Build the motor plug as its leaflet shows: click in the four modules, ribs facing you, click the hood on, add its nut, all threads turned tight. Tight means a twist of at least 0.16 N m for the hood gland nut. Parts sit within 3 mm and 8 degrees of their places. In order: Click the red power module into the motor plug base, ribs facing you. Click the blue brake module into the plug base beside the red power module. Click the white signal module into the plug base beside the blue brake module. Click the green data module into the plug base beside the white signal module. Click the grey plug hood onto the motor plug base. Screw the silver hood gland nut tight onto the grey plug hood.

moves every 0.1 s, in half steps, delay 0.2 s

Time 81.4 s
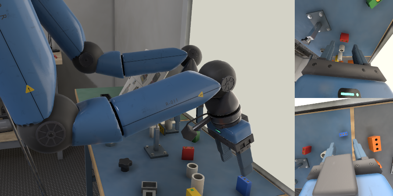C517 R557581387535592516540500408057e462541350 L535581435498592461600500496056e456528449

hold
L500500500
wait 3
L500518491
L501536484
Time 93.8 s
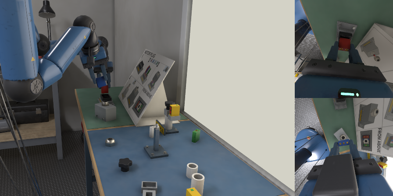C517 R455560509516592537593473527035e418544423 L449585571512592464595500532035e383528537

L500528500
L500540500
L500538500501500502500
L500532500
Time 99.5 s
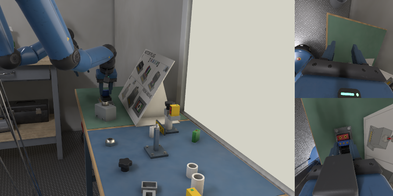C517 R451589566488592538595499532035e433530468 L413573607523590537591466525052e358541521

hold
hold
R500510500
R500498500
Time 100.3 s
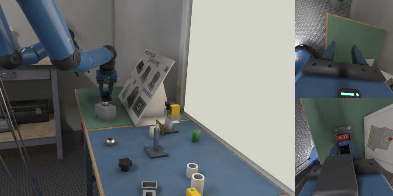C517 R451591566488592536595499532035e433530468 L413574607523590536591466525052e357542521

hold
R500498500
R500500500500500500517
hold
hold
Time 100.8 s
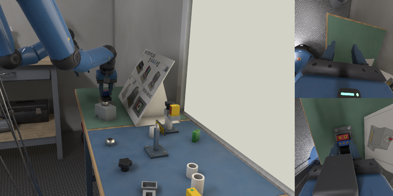C517 R451591566488592536595500532035e433530469 L413574607523590536591466525052e358541521

hold
hold
hold
hold
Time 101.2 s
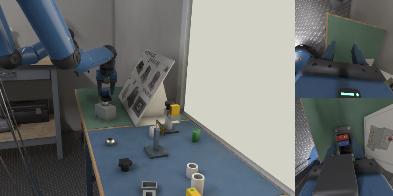C517 R451591566488592536595500532052e433530469 L413574607523590537591466525052e357541521

hold
R501492497
R503482496500502500500
R506466488500510500500
R513456476502518499500
R523454456502532499500
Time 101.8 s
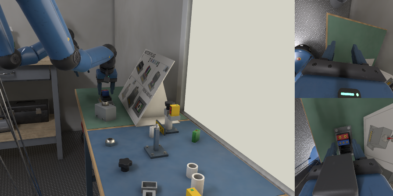C517 R451589566488592537595499531052e433530468 L413574607523590537591466525052e357541521

R533458435502546499500
R541468420504558498500
R546482411505568502492
R546492407506574508500
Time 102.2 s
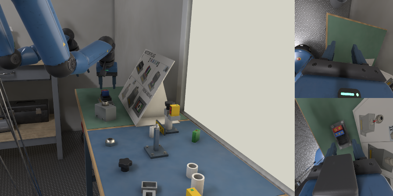C517 R456579556498592539600498508052e430536458 L413574607523590536591466525052e358541521

R546498407506576513500
R543500410509576518500
R540500414509574522500
R539500416509574522500
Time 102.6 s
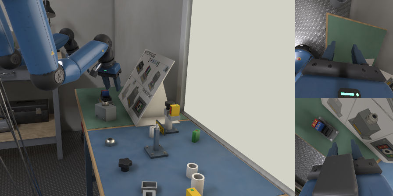C517 R466576536515591540589505455044e426542442 L413574607523590536591466525052e358541521

R538502417509576522500
R538502417510576522500
R538500417510576522500
R539500416510576520500
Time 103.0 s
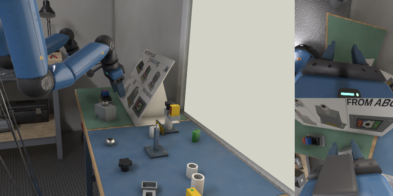C517 R474576517522591536548522415044e422544430 L413574607523590537591466525052e357541521

R541500416506574517500
R543502415496572515500
R543502415486572513500
R547502419476568510500
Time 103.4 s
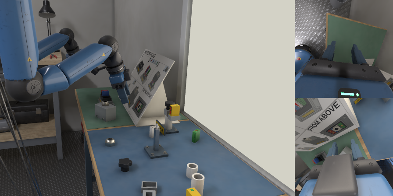C517 R483576499526592529491532406044e418544423 L413574607523590537591466525052e357541521

R551502426468564507500
R555502440466558503500
R558502454468550502500
R551504473471540501500
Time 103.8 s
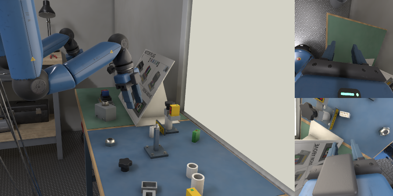C517 R493577481526596500442516420044e423544428 L413574607523590537591466525052e357541521

R542506486479528499500
R528504493488516499500
R515502499495508498500
hold
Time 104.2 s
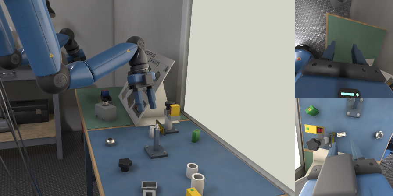C517 R505578473521594472419501441044e434541437 L413574607523590537591466525052e357541521

hold
R500500500
hold
hold
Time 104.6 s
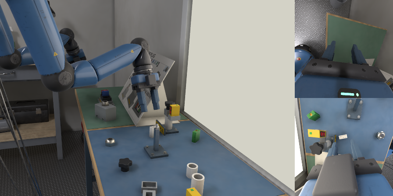C517 R507578473521593469417500444044e436541439 L413574607523590537591466525052e357541521

hold
R503520501
R506542499
R510558493
R514564489
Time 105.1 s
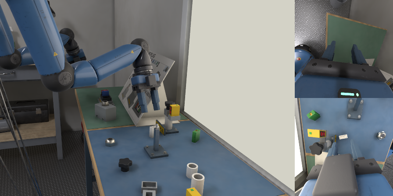C517 R507580473521593470417500444044e436541439 L413574607523590537591466525052e357541521

R512554488
R506536490500500500500
R502518495
hold
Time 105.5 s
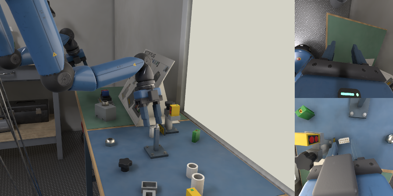C517 R510593471521593469417500444044e436541438 L413574607523590537591466525052e357541521

hold
R500498500500500500460
R500500500500500500460
R500500500500500500460
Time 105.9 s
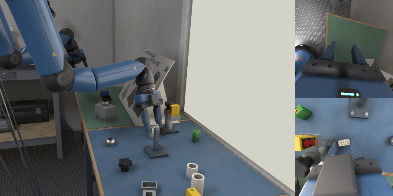C517 R510596471521593469417500444044e436541438 L413574607523590537591466525052e357541521

R499498498500500500464
hold
R500500500
hold
hold
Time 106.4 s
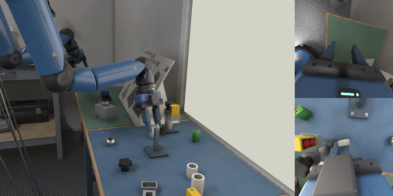C517 R510596471521593469417500444035e436541438 L413574607523590537591466525052e357541521

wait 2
R500492500
R496482500503496501500
R487468502507488501500
R478456506513478500500
R463448511521466498500
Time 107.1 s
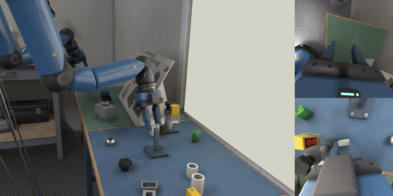C517 R510594471521593470418500443035e436541437 L413574607523590537591466525052e357541521

R447448519528454498500
R439460534531444496500
R439474548530436494500
R442484564522432491500
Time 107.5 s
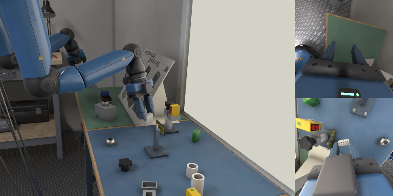C517 R502583474527596491435511425035e426543429 L413574607523590536591466525052e358541521

R447490575514430489500
R453494583505426487500
R457498585497426486500
R458498587492426484500
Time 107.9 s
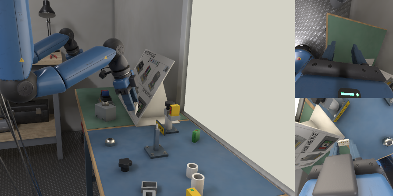C517 R489579487529593522481528406035e416544421 L413574607523590537591466525052e357541521

R459498584487424482500
R461496585489424481500
R461496585489426481500
R461496585490426478500
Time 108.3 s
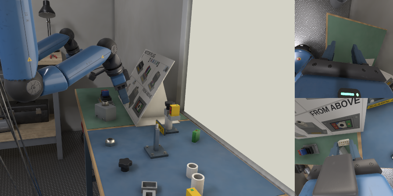C517 R479578506525591532539521410035e419544424 L413574607523590537591466525052e358541521

R460496586490424480500
R456498588489424483500
R455496591491426486500
R453496592494428492500
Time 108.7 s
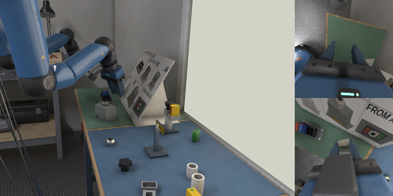C517 R471578525519591537584505446035e424543434 L413574607523590537591466525052e357541521

R452496592495430498500
R453498587495438503500
R459502580495448504500
R466504563499462503500
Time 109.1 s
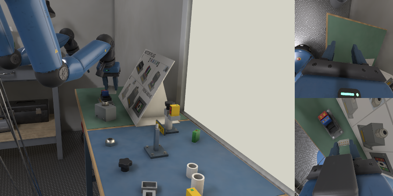C517 R460577545504592538600497498035e429539450 L413574607523590537591466525052e357541521

R477506544501474502500
R486506527501486502500
R493504512501494502500
R497502504
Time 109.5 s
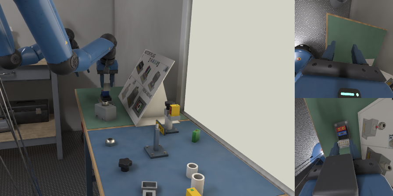C517 R453578560490593535596499529035e432533464 L413574607523590537591466525052e357541521

hold
hold
hold
hold
R500510500
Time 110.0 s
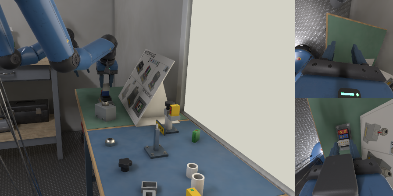C517 R452579562488593535595500532035e433532466 L413574607523590537591466525052e357541521

R500520500
R499526498
R500526500
R500524500499500498500
R500522500
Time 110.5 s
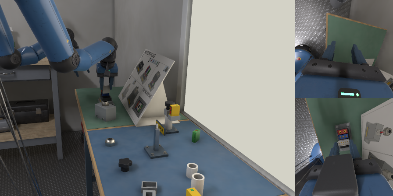C517 R452583562488593535595500532035e433532466 L413574607523590537591466525052e357541521

R499524498500500500500
R500528500
R502532499
R502532499
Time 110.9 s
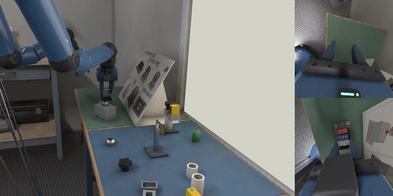C517 R452588562489593535595499532035e433532466 L413574607523590537591466525052e357541521

R502532499
hold
hold
hold
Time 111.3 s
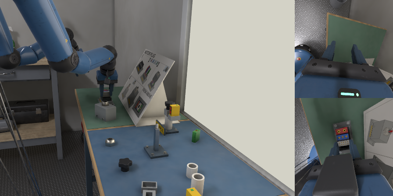C517 R452591562489592537595499532035e433532466 L413573606523590537591466525052e357541521

R502510499
R502498499
R500496500
hold
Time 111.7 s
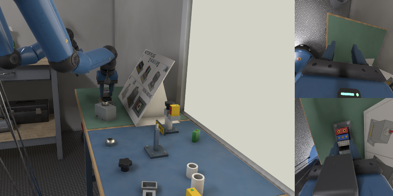C517 R452591562488592536595500532035e433532466 L413573607523590537591466525052e357541521

hold
hold
R502498499
R502500499500500500517
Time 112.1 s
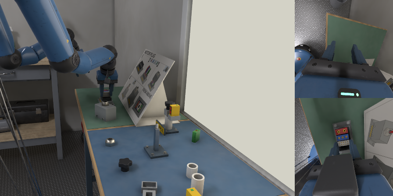C517 R452591562489593535595500532035e433532466 L413574607523590537591466525052e358541521

hold
hold
hold
hold
hold
